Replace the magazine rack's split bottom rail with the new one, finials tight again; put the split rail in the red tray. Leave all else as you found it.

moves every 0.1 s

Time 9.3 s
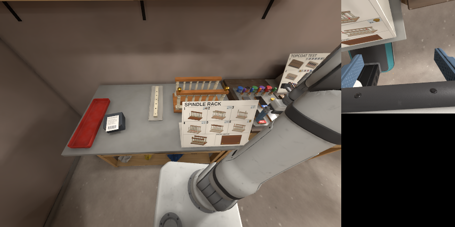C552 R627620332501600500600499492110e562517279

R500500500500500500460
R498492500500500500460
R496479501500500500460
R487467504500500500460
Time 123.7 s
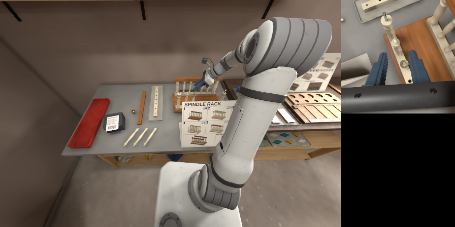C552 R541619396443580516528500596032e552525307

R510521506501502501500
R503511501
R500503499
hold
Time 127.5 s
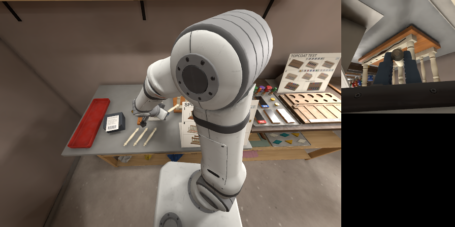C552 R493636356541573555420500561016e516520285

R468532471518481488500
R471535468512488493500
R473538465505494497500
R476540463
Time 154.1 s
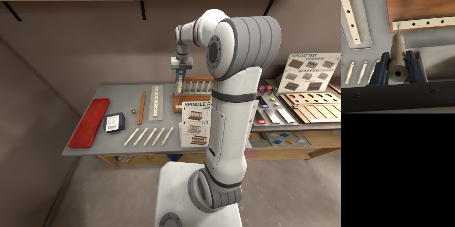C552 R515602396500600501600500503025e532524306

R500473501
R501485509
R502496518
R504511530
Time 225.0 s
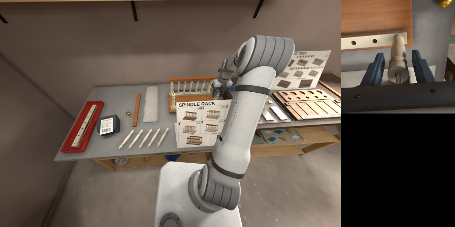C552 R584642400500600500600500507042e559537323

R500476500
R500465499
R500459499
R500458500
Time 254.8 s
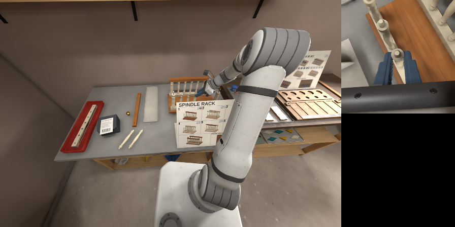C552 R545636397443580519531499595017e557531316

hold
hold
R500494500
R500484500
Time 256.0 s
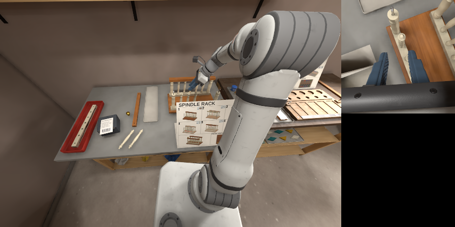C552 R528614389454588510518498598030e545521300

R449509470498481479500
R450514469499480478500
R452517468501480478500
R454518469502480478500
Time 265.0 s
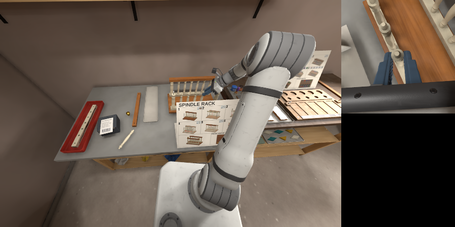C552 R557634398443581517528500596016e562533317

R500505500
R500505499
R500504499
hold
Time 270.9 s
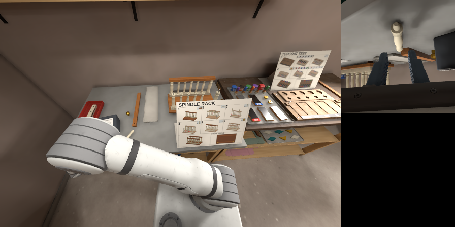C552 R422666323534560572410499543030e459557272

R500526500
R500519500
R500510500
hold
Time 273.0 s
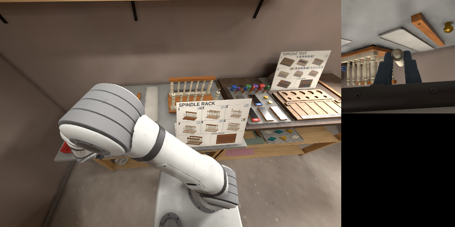C552 R439644334534560572410499544016e475539276

R542460523
R543461523
R544462522
R544463522
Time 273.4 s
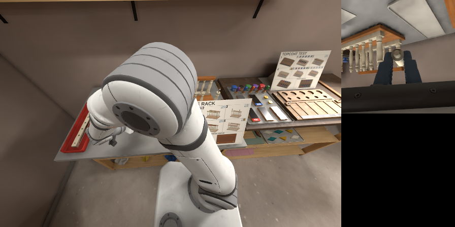C552 R458627344534560572410499544016e496526278

R546465523
R547467523
R548468523
R548469523
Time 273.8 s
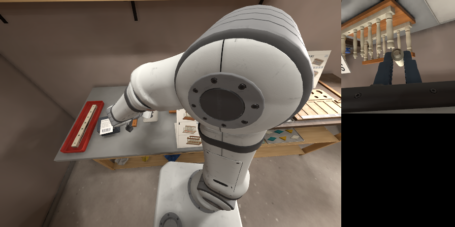C552 R479613354535560572410499544016e517517275

R549472523
R550474523498502501500
R552477522492506504500
R553480521487511507500
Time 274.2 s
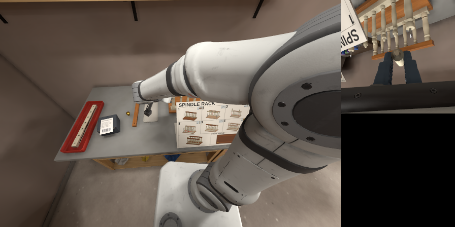C552 R502602364536567565413499549016e534514269

R552484521482515511500
R551487521478518515500
R551490521478519518500
R551493521479519519500
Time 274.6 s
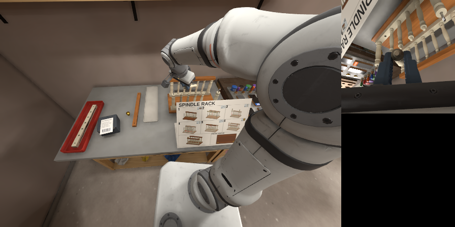C552 R525597373530591530429499571016e537514270

R550496522481519520500
R549499524482519522500
R549504525484519523500
R548510525486519524500
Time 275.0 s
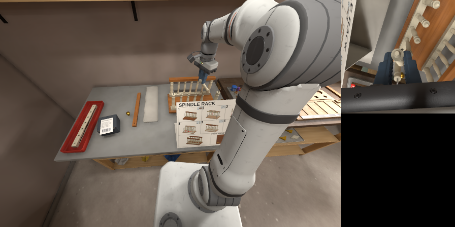C552 R547597383500600500453500588016e541517289

R545516526488519525500
R542522526490519526500
R537530525491519527500
R532537523493519527500
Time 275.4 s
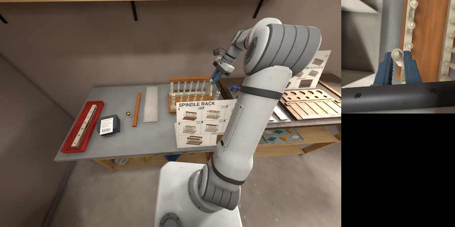C552 R564609394459591490479501598016e556528312

R523545519496516522500
R515549513498511516500
R507542507500506508500
R503532502
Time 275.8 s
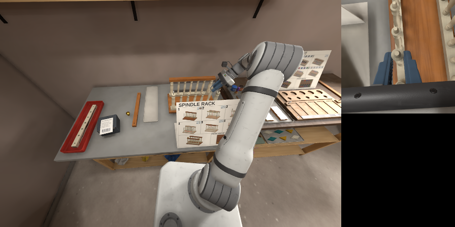C552 R570628399440580495493501600016e569541324

R500517499500500500500
hold
hold
R499499500
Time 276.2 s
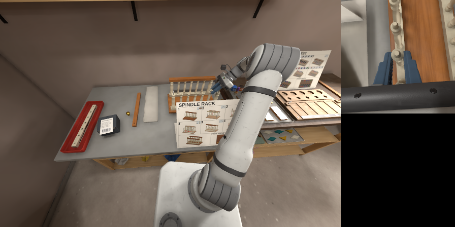C552 R570631399440580495493501600016e570542326

hold
R500500500
R500501500
R499503500
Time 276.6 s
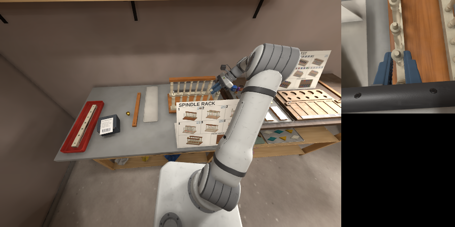C552 R570631399441580495493501600016e570542326

R499505500
R499506499
R500505499
R500505500
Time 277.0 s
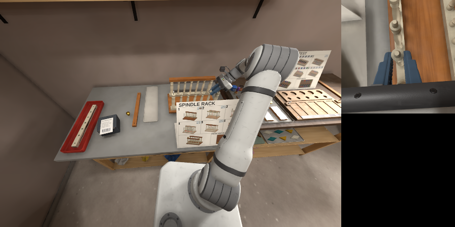C552 R570634399441580495493501600016e570543327

R500505500
R500505500
R500505500
R500504500
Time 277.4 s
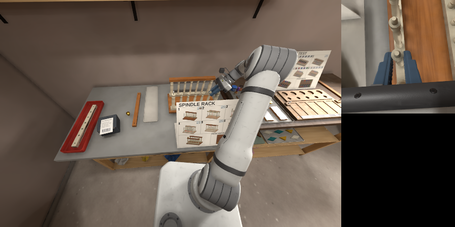C552 R570636399441580495493501600016e570544327

R500502500500501500500
hold
hold
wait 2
R500501500500500500514
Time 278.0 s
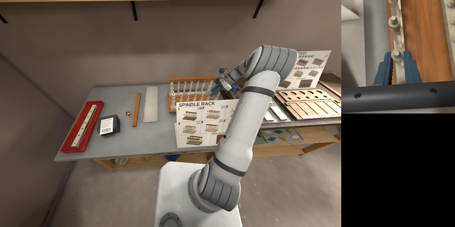C552 R570636399440580495494501600016e571544328

hold
hold
hold
hold
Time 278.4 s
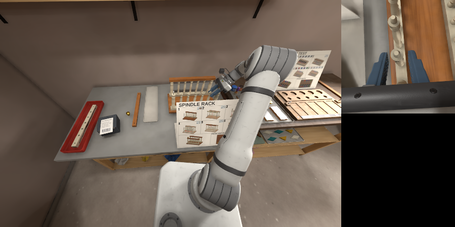C552 R570636399440580495494501600030e571544328

hold
R500493500
R500480499
R500469499
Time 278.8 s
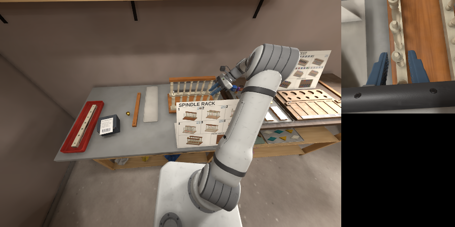C552 R570631399440580495494501600030e570543326

R500464500
R494467501500499499514
R485473503
R470480504500495498500
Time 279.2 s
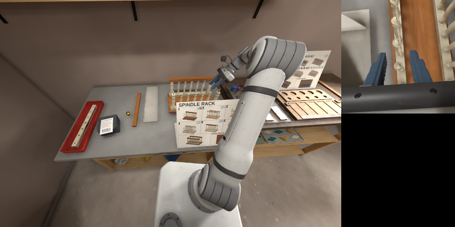C552 R565618400442581495492501600040e567538322

R455485505501490497500
R444491505501485495500
R441495504502481492500
R441499504503479491500
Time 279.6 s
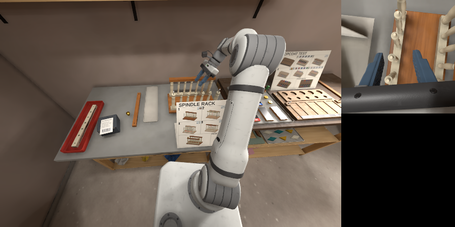C552 R541614402453587483468501595044e554536324

R441502503504478492500
R441504502504478493500
R441505502505478493500
R441507501506478493500
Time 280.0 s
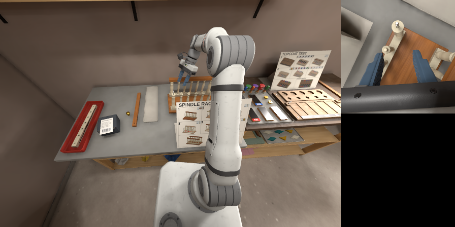C552 R515616403470592476439500579044e539537326

R441509501506478493500
R442511500506478494500
R442512500507478495500
R442514500508478496500
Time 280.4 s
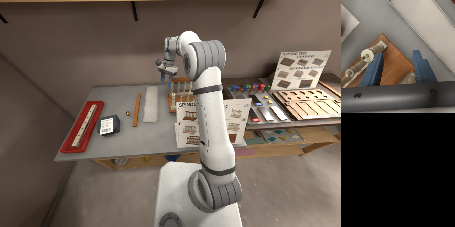C552 R489621403487597479416501554044e523541328

R442515499508478496500
R442517499509478497500
R442518499509478497500
R442519499509478498500
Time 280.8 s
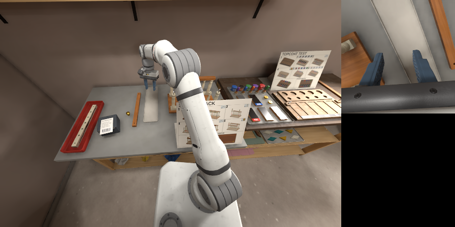C552 R464629403498599489403501523044e508547329

R442521499509478499500
R444522499508481500500
R447523498506485501500
R455523498504490501500
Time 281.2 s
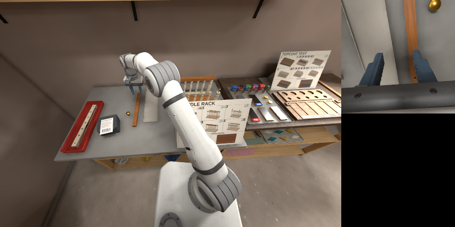C552 R440639402500600499400500496044e494556329

R468520499503495500500
R482513499
hold
R500500500
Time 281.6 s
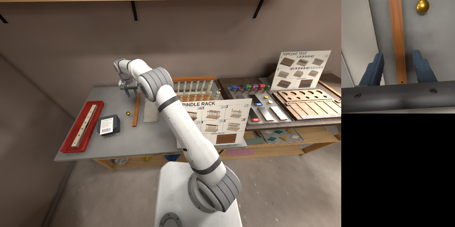C552 R433643402501600501400501494044e488562330

hold
hold
R500510500
R500521500
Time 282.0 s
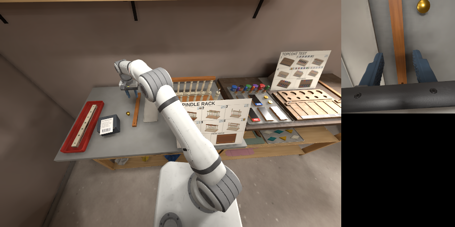C552 R433646402500600501400500494044e488563330

R500529499
R500531499
R500532499
R500531500
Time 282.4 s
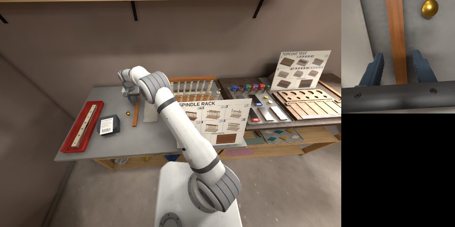C552 R433660402500600501400500494044e486567332

R500531499
R500530499
R500528499
R500523500500500501500
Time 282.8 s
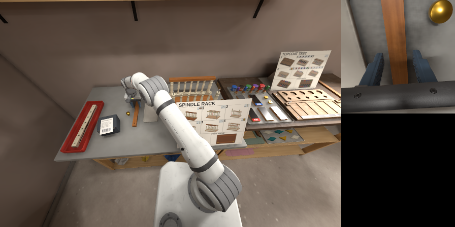C552 R433673401500600501400500494044e484573334

R500515500
R500507500
R500503500
hold
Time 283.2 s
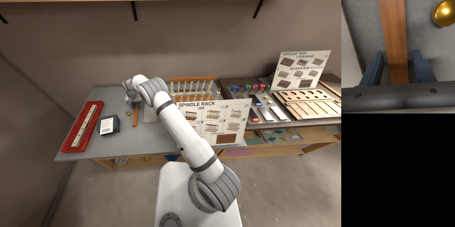C552 R433676402500600501400500494044e484575335

hold
R500499500500500500460
R500499499500500500460
R500499499500500500460
R500500500500500500460
